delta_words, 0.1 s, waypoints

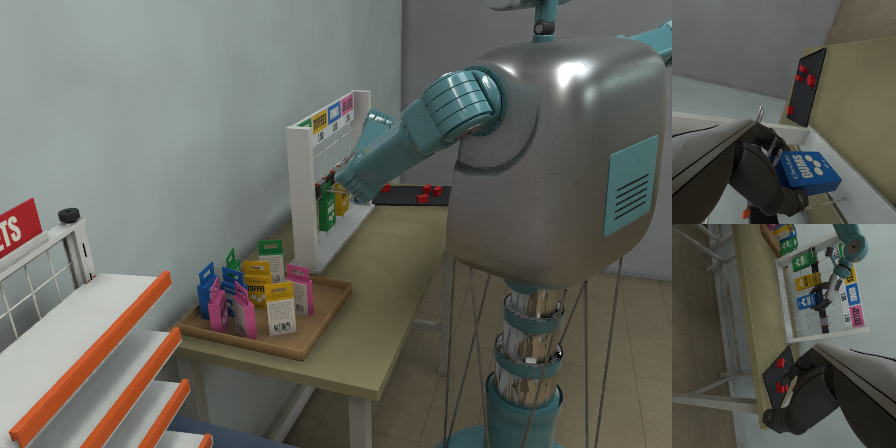R 519 551 1615, -6 85 52, -100 -4 -5, 24, tips 15 20 124, 15 74 126, 6 43 74. L 53 527 1535, -47 87 18, -37 0 -93, 54, tips 16 -13 124, 24 -82 125, 7 -82 125. Base. Camera 703, -1 40 91, 100 4 0

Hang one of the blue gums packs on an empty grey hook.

R right 0 tipaway 0 open 1t501500500i500500500m500500500 L left 16 away 6 ccw 1 close 14t499495500i500502500m500502500 B500500500
